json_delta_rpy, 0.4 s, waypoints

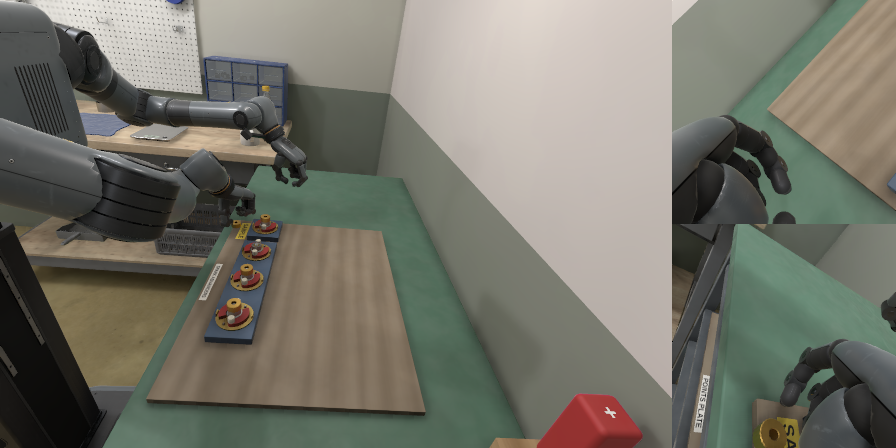R 360 290 31, 1 2 -100, 50 87 2, 21, tips 17 20 108, 26 72 109, 6 44 75, -13 40 67. L 499 387 109, 0 0 -100, -96 29 0, 5, tips 17 -31 107, 25 -62 109, 6 -43 74, -13 -40 67. Base. Camera 558 -513 512, 8 86 -51, 99 -4 10

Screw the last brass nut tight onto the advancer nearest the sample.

{"right": {"position": {"x": -0.5, "y": 0.1, "z": -17.3}, "grip": 0.14, "thumb": {"thumb_x": 0.0, "thumb_y": 3.7, "thumb_z": 0.0}, "index": {"index_x": -1.4, "index_y": -8.8, "index_z": 0.0}, "middle": {"middle_x": 0.0, "middle_y": 0.0, "middle_z": 0.1}, "ring": {"ring_x": 0.0, "ring_y": 0.0, "ring_z": 0.1}}, "left": {"position": {"x": 0.1, "y": 0.1, "z": -0.1}, "rotation": {"roll": -0.1, "pitch": -0.1, "yaw": 0.1}, "thumb": {"thumb_x": 0.0, "thumb_y": 0.5, "thumb_z": 0.5}, "index": {"index_x": -0.2, "index_y": 0.1, "index_z": -0.1}, "middle": {"middle_x": 0.0, "middle_y": 0.0, "middle_z": 0.1}, "ring": {"ring_x": 0.0, "ring_y": 0.0, "ring_z": 0.1}}}
